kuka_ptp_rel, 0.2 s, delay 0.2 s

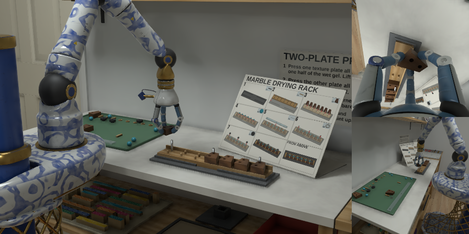R joints -6 26 -33 120 22 40 -29, 420 -146 104, 0 0 -100, 98 -21 0, 34, tips 0 -23 146, 23 13 146, -22 13 146. Torso joints 533. Base. Camera -956 -1117 597, 80 54 -26, 56 -83 -1

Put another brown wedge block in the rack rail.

PTP_REL {A1 10.11, A2 2.35, A3 3.40, A4 -4.49, A5 -0.96, A6 1.60, A7 -16.15}
GRIP(19.0)
